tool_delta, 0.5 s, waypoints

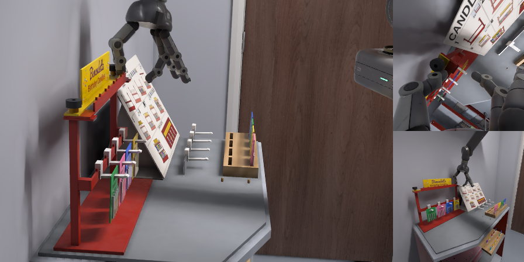R -140 260 1482, -23 97 -11, 87 26 42, 55, tips 0 -37 175, 30 125 157, 0 41 178, -30 124 157. Base. Camera 564, 1 27 96, 100 -4 0

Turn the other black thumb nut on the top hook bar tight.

R535480506500500500511t500490501i500500500m500500500r500500500 B500500500
